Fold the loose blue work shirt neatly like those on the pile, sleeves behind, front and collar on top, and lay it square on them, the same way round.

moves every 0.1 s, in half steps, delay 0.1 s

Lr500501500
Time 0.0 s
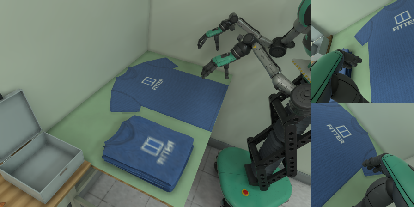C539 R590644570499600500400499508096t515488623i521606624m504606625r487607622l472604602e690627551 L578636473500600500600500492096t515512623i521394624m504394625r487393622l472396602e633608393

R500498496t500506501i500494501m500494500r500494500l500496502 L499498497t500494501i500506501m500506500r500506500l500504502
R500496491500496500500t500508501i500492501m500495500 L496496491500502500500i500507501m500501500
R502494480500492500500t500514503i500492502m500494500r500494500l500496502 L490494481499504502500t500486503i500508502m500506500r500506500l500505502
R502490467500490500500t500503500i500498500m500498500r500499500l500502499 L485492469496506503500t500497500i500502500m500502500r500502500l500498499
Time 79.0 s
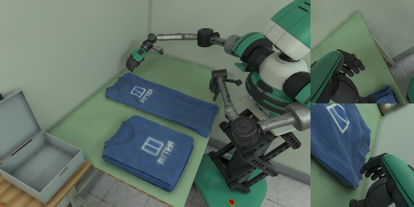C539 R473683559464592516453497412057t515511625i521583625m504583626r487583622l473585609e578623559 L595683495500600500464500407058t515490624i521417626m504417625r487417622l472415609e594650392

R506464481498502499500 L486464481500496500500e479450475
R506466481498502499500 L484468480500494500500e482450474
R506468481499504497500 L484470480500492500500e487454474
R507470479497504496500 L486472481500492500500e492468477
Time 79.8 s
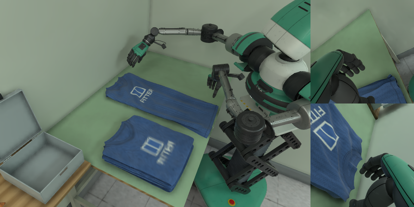C539 R476670551468593515449496414057t515511625i521583625m504583626r487583622l473585609e584618563 L589670487499600500474500403058t515490624i521417626m504417625r487417622l472415609e589634382

R506476473496504498500 L482476474498490499500
R506476473496504498500 L481478472498490499500
R506476473499504497500 L481480472500490500500
R504476472499504497500 L481480472500490500500
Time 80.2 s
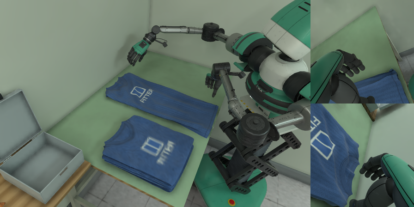C539 R477665545469594514446495416057t515511625i521583625m504583626r487583622l473585609e585617564 L585665481500600500481500402058t515490624i521417626m504417625r487417622l472415609e589632377

R504478472496504498500 L480480471500490500500
R504480472 L480484471500492500500
R502484476498502499500 L484488475500492500500
R503488479498502499500 L488490480500494500500
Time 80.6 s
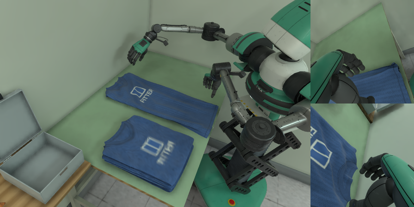C539 R478660539471595514445495417057t515511625i521583625m504583626r487583622l473585609e586616565 L581661475500600500488500401058t515490624i521417626m504417625r487417622l472415609e591630371

R501492485498502499500 L492494486498496499500
R502496492 L495496493
L497498496
R500500500 L498498499
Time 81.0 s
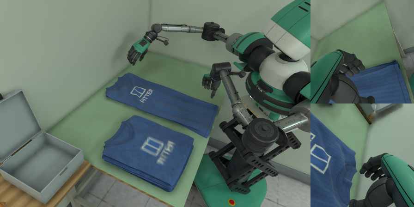C539 R478659536471595513443494418057t515511625i521583625m504583626r487583622l473585609e585616565 L579660472500600500490500400058t515490624i521417626m504417625r487417622l472415609e591630369

hold
hold
R502498496t500497500i500503500m500503500r500503500l500503500 L497500496500498500500t500502500i500497499m500497500r500497500l500496500
R503498490498502499500t500496500i500504500r500504500l500501500 L495500493502494501500t500503500r500496500l501498500
R505500482m500503500l500501500 L492500486502490501500i500497500l500498500
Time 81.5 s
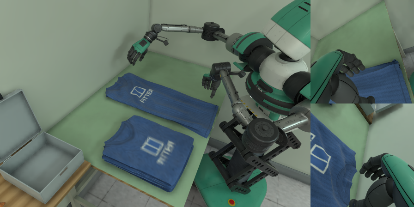C539 R478659536471595513443494418058t515510625i521583625m504583626r487583622l473586609e585616565 L579660472500600500491500400059t515490624i521416626m504416625r487416622l472414609e592630368

R508502473499504497500l500501500 L487500477500488500500l500499500
R510502465497506496500 L482502470501482498500
R512500454496506495500 L476502464501478498500
R514502446496506495500 L471502457501474498500
